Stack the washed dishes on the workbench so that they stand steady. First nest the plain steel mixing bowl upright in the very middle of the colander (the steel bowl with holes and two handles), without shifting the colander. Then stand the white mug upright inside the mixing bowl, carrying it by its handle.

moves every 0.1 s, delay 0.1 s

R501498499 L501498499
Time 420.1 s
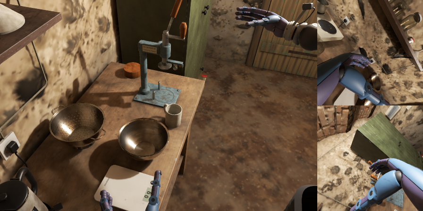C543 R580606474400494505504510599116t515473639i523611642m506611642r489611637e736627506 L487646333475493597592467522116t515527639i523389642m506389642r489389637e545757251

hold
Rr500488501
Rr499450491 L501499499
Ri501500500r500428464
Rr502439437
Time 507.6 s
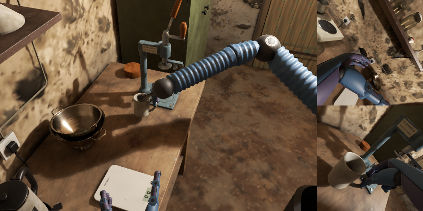C543 R503722492496599516493484598002t521532646i524548643m506550641r491535558e623651500 L487646333475493597592467522116t515527639i523389642m506389642r489388637e545757251

hold
hold
hold
hold
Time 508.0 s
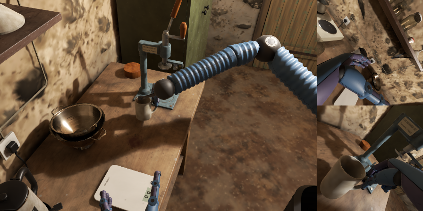C543 R503723492496599516493484598003t515532644i524548642m506553642r491535558e623652501 L487646333475493597592467522116t515527639i523389642m506389642r489388637e545757251

hold
hold
Rt505527496m499485492
R500498499
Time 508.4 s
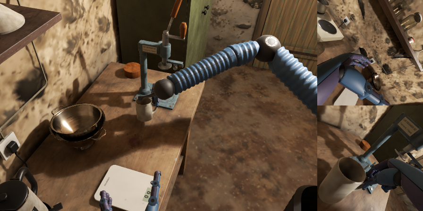C543 R503723492496599516493484598003t513533644i524547642m506554642r491535558e623652501 L487646333475493597592467522116t515527639i523389642m506389642r489388637e545757251

hold
hold
hold
R502503501t507527496
R502510500
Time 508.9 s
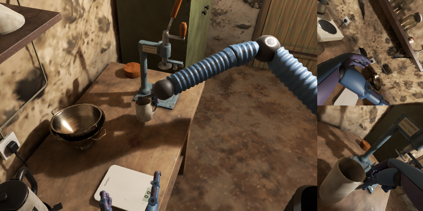C543 R503723492496599516492484598003t513533644i524547642m505553642r491535558e623652500 L487646333475493597592467522116t515527639i523389642m506389642r489388637e545757251

R502513499502501501500
R502510497504500501500e492503495
R502504494506500502500e489499491
R502499493508500503500
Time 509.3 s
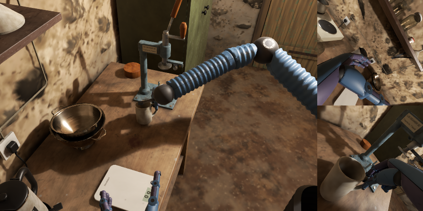C543 R503729491496598519493481598003t514532644i524547642m505553642r491535558e622654500 L487646333475493597592467522116t515527639i523389642m506389642r489388637e545757251

R503500492509500503500
R503499493509500503500
R502499494508500502500
R502499495506500502500
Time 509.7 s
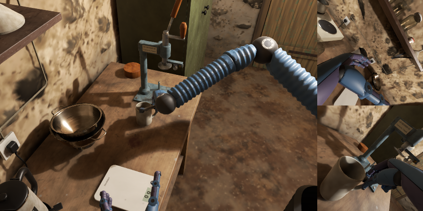C543 R503729489493595530494470595003t514532644i524548642m505553642r491535558e619652497 L487646333475493597592467522116t515527639i523389642m506389642r489388637e545757251

R502499497503500501500
hold
hold
hold
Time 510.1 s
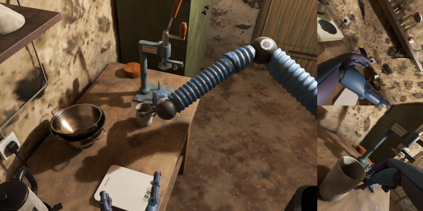C543 R504730488492593537494463593003t514532644i524548642m505553642r491535558e618651496 L487646333475493597592467522116t515527639i523389642m506389642r489388637e545757251

hold
hold
R502498501
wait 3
R501499501t503514499i496488494m500493497
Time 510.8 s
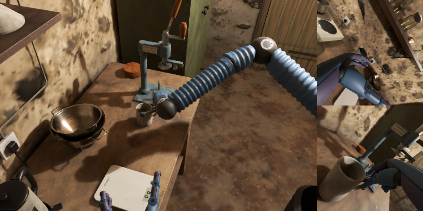C543 R504730488492593537494463593003t514532644i524548642m505553642r491535558e618651496 L487646333475493597592467522116t515527639i523389642m506389642r489388637e545757251

Rt500501500i500499500m500499500
Rt500499500i500501500m500501500
hold
Rt501500500i499500499m500501499
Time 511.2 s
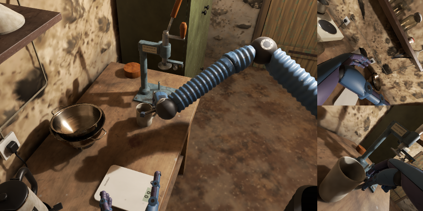C543 R504730488492593537494463593007t513530644i525550644m505555642r491535558e618651496 L487646333475493597592467522116t515527639i523389642m506389642r489388637e545757251

Rt501500500
Rt501496501i499503499m500505500r500500501
Rt501490500i499510498m500509500r500498506
Rt502485500i500516498m501513500r500498506
Rt501487499i498516498m501510500r500498507
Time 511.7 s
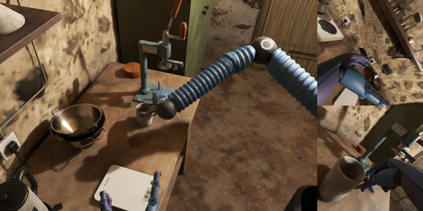C543 R504730488492593537494463593017t514526645i524555642m505560642r491535560e618651496 L487646333475493597592467522116t515527639i523389642m506389642r489388637e545757251

Rt500495500i499507501m501504501r500498506
Rm500500501r500498506
R501495499i501498501m500498500
R502488498t500501500
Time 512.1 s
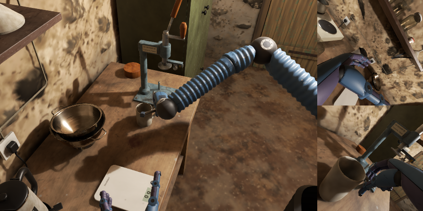C543 R504730488492593537494463593039t515515644i523569642m506569642r491532569e618651496 L487646333475493597592467522116t515527639i523389642m506389642r489388637e545757251

R502480497i500499500e499491494
R503473496
R501467493501499500500
R498464491501496500500
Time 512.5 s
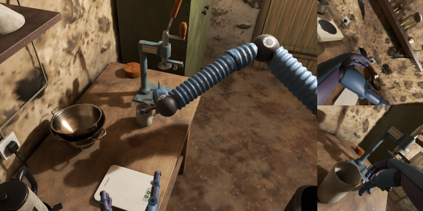C543 R504723487492593537494463593036t515516645i524567642m506568642r491531570e619647495 L487646333475493597592467522116t515527639i523389642m506389642r489388637e545757251

R493465490501491500500e502487494
R488466489502487501500e504486494
R486469487502485501500e503489495
R486472487502484501500e503493498
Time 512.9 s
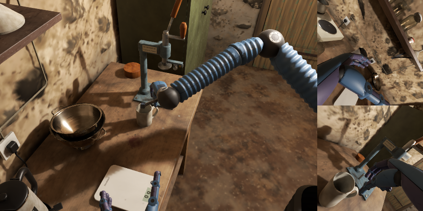C543 R501710483489592537486461591036t515516645i524567642m506568642r491531570e622641493 L487646333475493597592467522116t515527639i523389642m506389642r489388637e545757251

R488476490501486501500e503495499
R492481493501490501500
R495488496501494501500
hold
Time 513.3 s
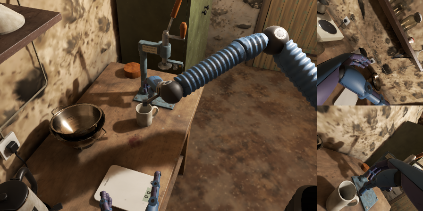C543 R495700478480591536468459585036t515516645i524567642m506568642r491531570e624637492 L487646333475493597592467522116t515527639i523389642m506389642r489388637e545757251

R501497500500499500500
hold
hold
Rt505502500i501505501m500500501
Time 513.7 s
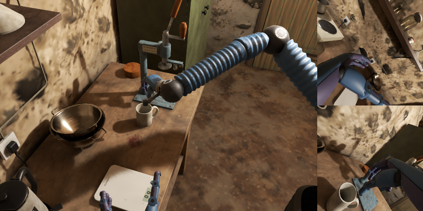C543 R493698477479591536464458583036t515516645i524567642m506568642r491531570e624637492 L487646333475493597592467522116t515527639i523389642m506389642r489388637e545757251

Rt536521497i502526502m500513504r500499508
Rt559547482i503562492m500543508r498509542
Rt555570461i502575477m499584489r494561569
Rt518577447i501562468m498584473r490617542
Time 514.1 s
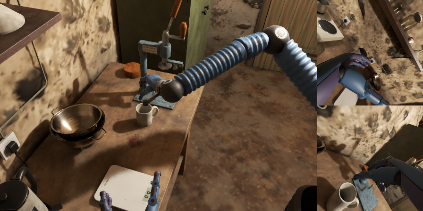C543 R493698477479591536464458583043t566549635i526614641m507598650r491533600e624637492 L487646333475493597592467522116t515527639i523389642m506389642r489388637e545757251

Rt495554458i500532476m498548477r489612501
Rt481530478i500511489m499515489r499563477
Rt489509496i498497503m499499500
Rt495493507i492474521m499472516r503492505
